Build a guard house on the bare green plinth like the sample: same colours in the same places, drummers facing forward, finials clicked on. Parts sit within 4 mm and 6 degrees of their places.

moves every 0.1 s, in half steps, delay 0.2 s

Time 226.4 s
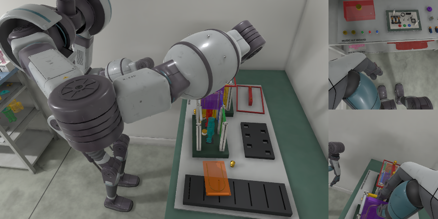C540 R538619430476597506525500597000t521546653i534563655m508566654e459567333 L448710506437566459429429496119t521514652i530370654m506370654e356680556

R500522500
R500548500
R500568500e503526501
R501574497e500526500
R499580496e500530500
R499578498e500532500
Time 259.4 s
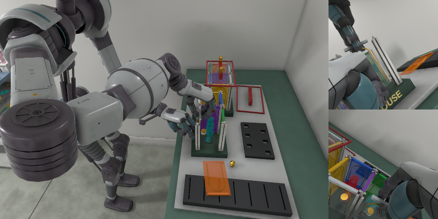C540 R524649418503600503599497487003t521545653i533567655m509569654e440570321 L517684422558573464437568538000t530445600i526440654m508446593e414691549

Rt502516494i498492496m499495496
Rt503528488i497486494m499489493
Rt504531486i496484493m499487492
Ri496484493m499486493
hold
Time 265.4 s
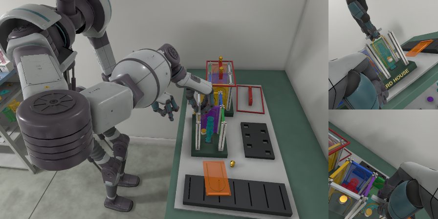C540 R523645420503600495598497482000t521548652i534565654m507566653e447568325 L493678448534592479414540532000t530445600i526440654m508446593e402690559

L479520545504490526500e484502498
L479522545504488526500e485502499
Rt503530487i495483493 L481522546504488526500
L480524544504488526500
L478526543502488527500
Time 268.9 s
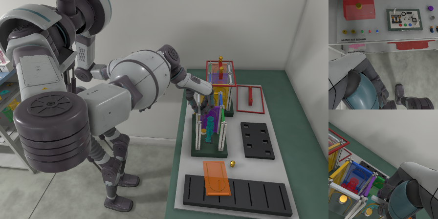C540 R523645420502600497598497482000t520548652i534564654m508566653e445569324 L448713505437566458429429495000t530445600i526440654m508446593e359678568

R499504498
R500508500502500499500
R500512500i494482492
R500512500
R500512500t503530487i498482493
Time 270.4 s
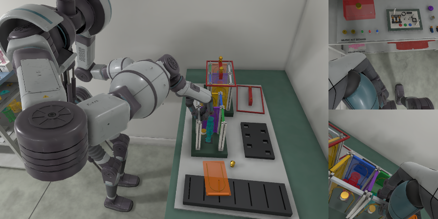C540 R523653419503600499598497481000t519548652i535564654m509567654e444573323 L448713505437566458429429495000t530445600i526440654m508446593e359678568

R500500500500500500500t505530487m499489494
R501500497500500500500
hold
hold
hold
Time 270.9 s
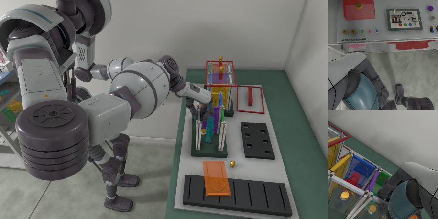C540 R523653419504600499598496481000t519548652i535564654m510566654e444573323 L448713505437566458429429495000t530445600i526440654m508446593e359679568

Rt506530487m498490495
R500500500t506529488
Rt503514495i497491496m499495498
Rt499500500i500501500m501500500
R497498499t500499500
Rm500501500
R500500500t500500499i500501500
Rt500500499m500502500
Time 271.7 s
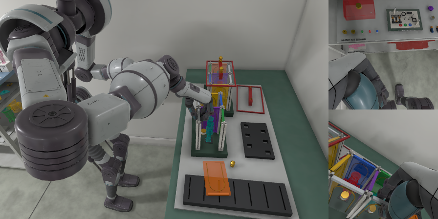C540 R523653419503600499598497481001t519546653i535565654m510568654e444573323 L448713505437566458429429495000t530445600i526440654m508446593e359679568

Rt501496500i500507500m500506500
Rt502490501i500512500m500510500
Rt502490501i499511500
Rt501495500i499507500m499505500
Rt501500500
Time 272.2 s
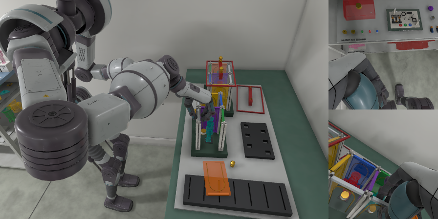C540 R523653419503600499598497481016t520539653i535575654m510576654e444573323 L448713505437566458429429495000t530445600i526440654m508446593e359679568

hold
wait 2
R500498500
R500496500
R500494500
R500490500
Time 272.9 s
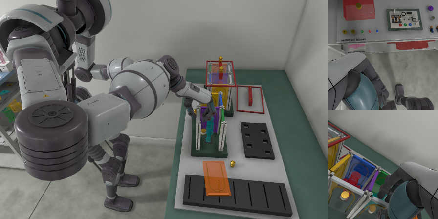C540 R523652419503600500598497481021t521537653i534579654m509579654e444573323 L448713505437566458429429495000t530445600i526440654m508446593e359679568

R500484500
R500478500
R500472500
R500468500
R500466500e498478501
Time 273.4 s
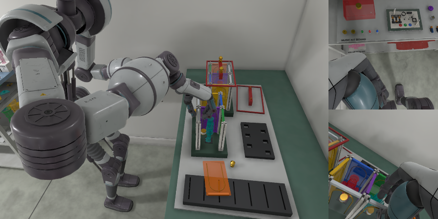C540 R523648419503600500598497481021t521537653i534579654m509579654e443572322 L448713505437566458429429495000t530445600i526440654m508446593e359679568

R500466500
R500472500
hold
hold
hold
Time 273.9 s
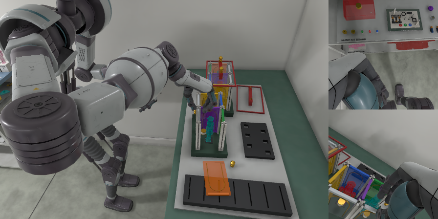C540 R523640419503600500598497481021t521537653i534579654m509579654e442567322 L448713505437566458429429495000t530445600i526440654m508446593e359678568

Rt500498501i500504501m500499500
Rt500486503i498517504m499490492
Rt500470503i494533503m498476469
Rt500458499i490540498m499479453
Rt501466497i492532495m500491455
Rt500478496i493517495m501498472
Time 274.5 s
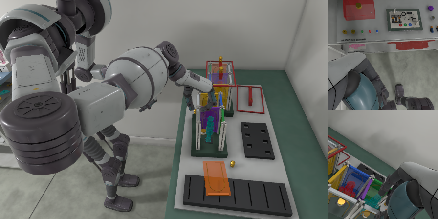C540 R523641419503600500598497481038t521523656i532598658m508565641e442567322 L448713505437566458429429495000t530445600i526440654m508446593e359679568

Ri497506498m501499488
Rt500496499m501499495
hold
Rt500504501
R502486493503500501500t500506501i499497501
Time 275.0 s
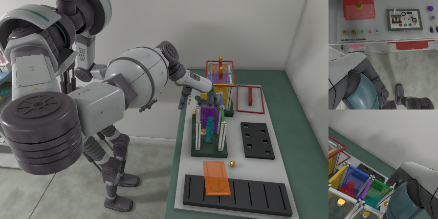C540 R523641419503600500598497481084t521486652i522629653m508554594e442567322 L448713505437566458429429495000t530445600i526440654m508446593e359679568

R502466484506498500500t500506501i499496501
R510468458513496499500t500506501i500496501
R516492423519494499500i500497501e403508458
R521514398523494498500i500496500e384518455
R523526388525494497500e387522462
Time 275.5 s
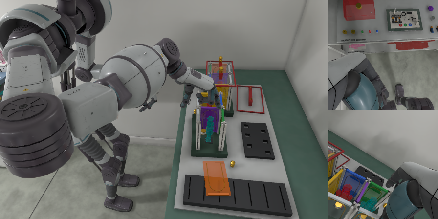C540 R524636415503600504598497483077t521492653i521625654m509554593e436566319 L449713505437565458429429495000t530445600i526440654m508446593e359678568

R524536390525494497500i500498500e401524472
R526538394525494497500t500499500e417520480
R524552401523494498500t500499500i500494501m500500499
R521568409523494498500t500496499i500499500m499500500
R517588427523496500500t500501499i500501500m500500501
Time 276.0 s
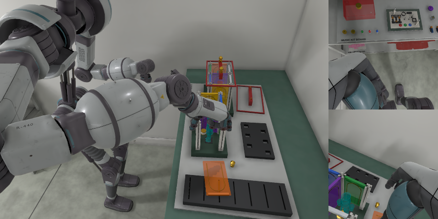C540 R530642389504597524599499488071t522496654i521621654m509554593e410571310 L448713505437566458429429495000t530445600i526440654m508446593e359679568

R513600446525496499500t500505501i500496501m500500499
R509608467523494500500t500499500i500501500m501500500
R504610481521494498500t500499500i501500500e524530506
R502596493516498498500t500499499i500504499m500500501e526528507
R499578498508500499500
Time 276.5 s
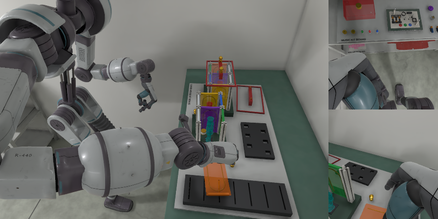C540 R534664373502590544600501494069t521496654i521617655m509554592e406578310 L448713505437566458429429495000t530445600i526440654m508446593e359678568

R498548501
R498520501
hold
R498502501
hold
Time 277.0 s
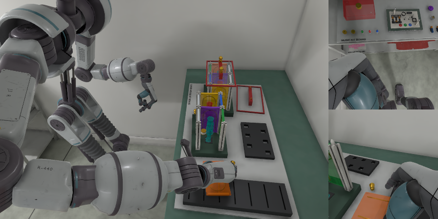C540 R534681372502586551600501495072t522495653i521621654m509554593e411583311 L448713505437566458429429495000t530445600i526440654m508446593e359678568

hold
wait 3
R501498502
hold
hold
hold
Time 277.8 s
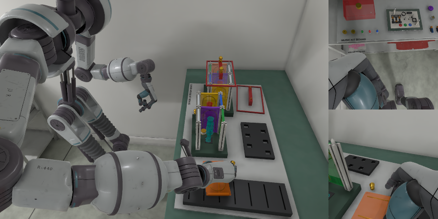C540 R534681372502586551600501495072t522495653i521621654m509554593e411583311 L448713505437566458429429495000t530445600i526440654m508446593e359678568

R498502501
R500506504
R500510506
R500512506
R500510506499500498500
R500510506
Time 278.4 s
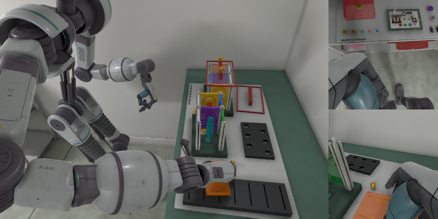C540 R534682373502586551600501495072t522495653i521621654m509554593e412584311 L448713505437566458429429495000t530445600i526440654m508446593e359678568

R502510506
R501510504498500501500
R500510504
R500510506
R500512506499502498500
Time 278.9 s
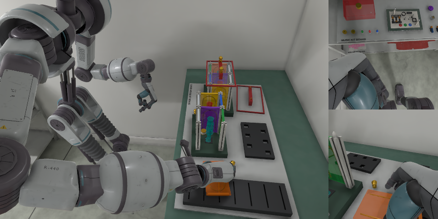C540 R534685375502587550600500496072t522495653i521621654m509554593e413585312 L448713505437566458429429495000t530445600i526440654m508446593e359678568

R502510506
R500508506
R500508504
hold
hold
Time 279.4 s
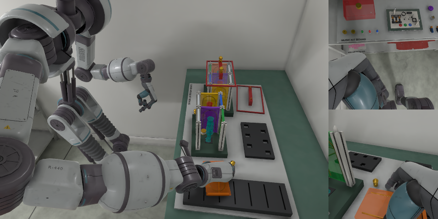C540 R534688376503587550600499495072t522495653i521621654m509554593e415585312 L448713505437566458429429495000t530445600i526440654m508446593e359678568

hold
Rt500503500i500496500
Rt500505500i500494500
Rt500505500i500495500
Rt500505500i500495500
Rt500505500i500495500
Rt500504500i500495500
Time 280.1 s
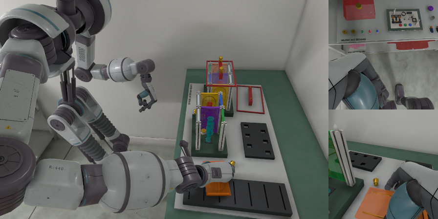C540 R534688376503587550600499495064t522500653i521615655m509554593e415585312 L448713505437566458429429495000t530445600i526440654m508446593e359678568

Rt500504500i500495500
Rt500504500i500495500
Rt500504500i500499500
Rt500506500i501493500m500500499
Rt500514500i501485500m500499496
Rt501521499i502477499
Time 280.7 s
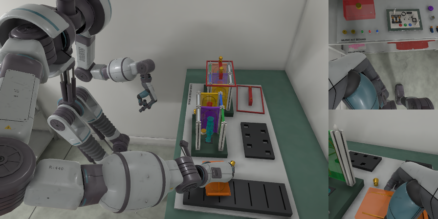C540 R534688376503587550600499495055t522506653i521609654m509554593e415585312 L448713505437566458429429495000t530445600i526440654m508446593e359678568

Rm500500496
Rt501524498i502478498m500500496
Rt501524498i502479498m500500496
Ri502480498m500500496
R500500500500500500500m500500496
